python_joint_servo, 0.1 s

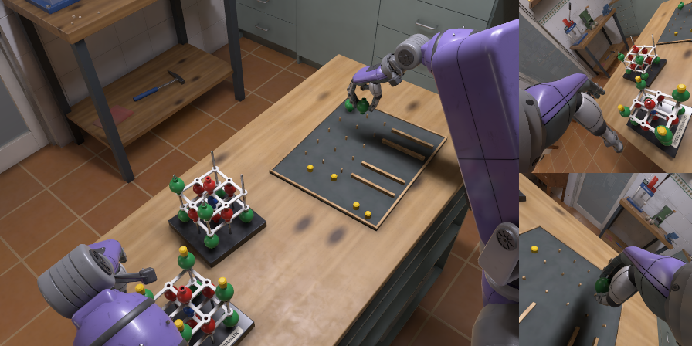R joints 76 101 -72 80 104 -38 -8, 391 -643 130, -1 -1 -100, 96 -27 -1, 28, tips 15 24 124, 24 67 126, 6 68 125, -10 41 57. L joints 102 25 -44 61 75 -86 -24, 645 132 277, 0 0 -100, -62 79 0, 96, tips 15 12 123, 21 -106 124, 4 -106 125, -13 -107 122. Torso joints 459. Base. Camera 246 418 978, 28 -63 -73, -93 -35 -6
right.servo_j([1.334, 1.754, -1.251, 1.401, 1.812, -0.655, -0.137])
right.gripper.move(0.028)
right.move_thumb(0.015, 0.024, 0.124)
right.move_index(0.024, 0.067, 0.126)
right.move_middle(0.006, 0.068, 0.125)
right.move_ring(-0.010, 0.041, 0.057)
left.servo_j([1.786, 0.434, -0.773, 1.072, 1.305, -1.502, -0.420])
left.gripper.move(0.096)
left.move_thumb(0.015, 0.012, 0.123)
left.move_index(0.021, -0.106, 0.124)
left.move_middle(0.004, -0.106, 0.125)
left.move_ring(-0.013, -0.107, 0.122)
torso.move(0.459)
base.move(0.000, 0.000, 0.000)

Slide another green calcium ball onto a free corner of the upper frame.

right.servo_j([1.360, 1.709, -1.176, 1.508, 1.601, -0.729, 0.101])
right.gripper.move(0.013)
right.move_thumb(0.016, 0.036, 0.122)
right.move_index(0.023, 0.061, 0.124)
right.move_middle(0.006, 0.064, 0.124)
right.move_ring(-0.010, 0.043, 0.056)
left.servo_j([1.786, 0.435, -0.773, 1.071, 1.305, -1.502, -0.420])
